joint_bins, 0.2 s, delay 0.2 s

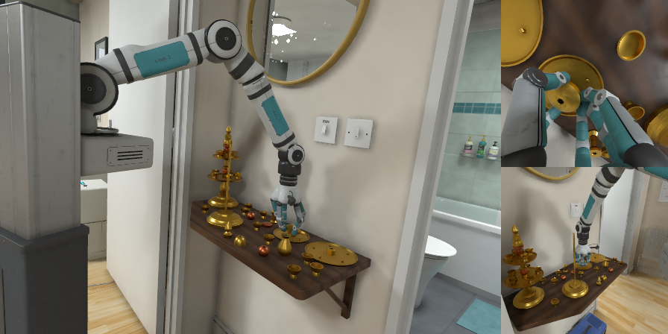R joints 37 56 88 -1 36 -103, 525 -359 30, 0 -1 -100, 41 91 -1, 24, tips 0 -49 146, 6 -8 146, 1 1 148, -9 3 146, -49 -12 146. Torso joints 732. Base. Camera -397 -694 384, 87 46 -16, 48 -87 9

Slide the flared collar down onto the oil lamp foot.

126 111 144 128 128 128 49 128 128 128 128 128 128 128 128 128 128 128 128 128 128 128 128 128 128 128
